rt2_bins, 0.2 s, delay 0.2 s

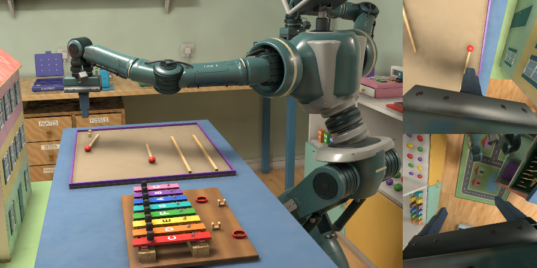R 339 -241 229, 0 0 -100, 0 100 0, 110. L 459 634 126, 1 -1 -100, 65 76 0, 0. Base. Camera -1023 1459 505, 72 -64 -26, -67 -74 -2

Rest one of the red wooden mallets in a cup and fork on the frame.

0 128 128 128 128 128 128 0 127 126 120 128 128 127 255 128 128 128
